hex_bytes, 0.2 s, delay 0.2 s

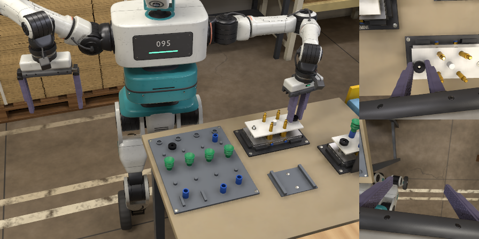R -353 736 949, 0 100 0, -99 0 -17, 128. L 421 916 1129, 0 100 0, -91 0 -41, 29. Base. Camera 991, 1 64 77, 100 -1 0

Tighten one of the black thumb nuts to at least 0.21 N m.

8008008008008008000008007FD8018167FCD47D87800800800
